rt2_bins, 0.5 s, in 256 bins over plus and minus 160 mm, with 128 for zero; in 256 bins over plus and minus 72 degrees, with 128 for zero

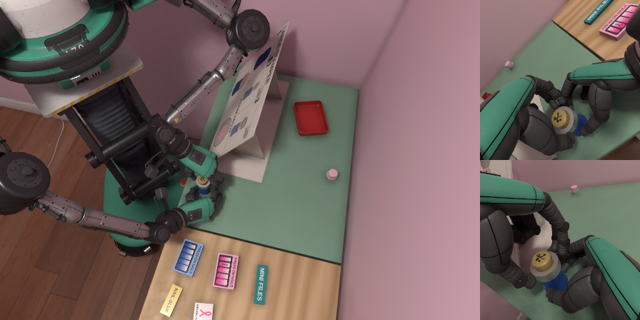R 372 104 19, -61 51 -60, 63 77 1, 31, tips 16 23 124, 25 69 126, 7 69 125, -10 43 56, -22 41 51. L 367 108 61, -1 -1 -100, -85 -52 1, 47, tips 15 -16 124, 23 -77 125, 6 -77 125, -10 -41 63, -21 -39 58. Base. Camera 723 -54 939, -35 29 -89, 62 79 2

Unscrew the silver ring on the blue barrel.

0 128 128 128 128 128 128 213 128 128 128 128 128 128 128 128 128 128 128 128 128 128 128 128 129 128 128 128 29 132 128 128 128 128 128 128 128 128 128 128 128 129 127 128 129 128 128 128
